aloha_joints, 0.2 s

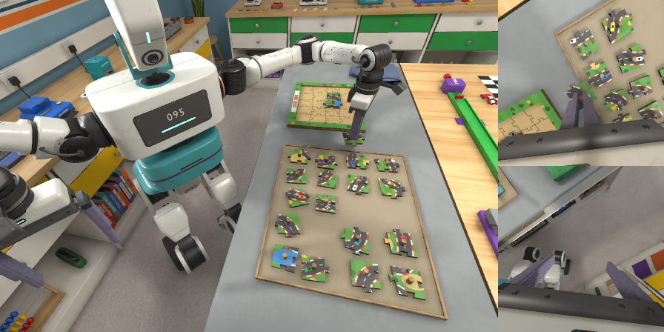R joints -7 126 28 116 130 -89 37, 341 -319 195, 0 0 -100, 0 -100 0, 128. L joints 83 88 -69 101 -88 103 34, 370 503 73, 0 0 -100, 36 -93 0, 10. Torso joints 195. Base. Camera 726 -144 628, -60 36 -71, 58 81 -8
[1.442, 1.535, -1.208, 1.765, -1.533, 1.798, 0.596, 0.08, -0.125, 2.203, 0.483, 2.017, 2.269, -1.553, 0.638, 1.00, 0.195, 0.000, 0.000, 0.000]

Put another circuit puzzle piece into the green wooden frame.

[1.420, 1.723, -1.207, 1.841, -1.484, 1.771, 0.164, 0.00, -0.124, 2.203, 0.483, 2.019, 2.269, -1.553, 0.639, 1.00, 0.195, 0.000, 0.000, 0.000]
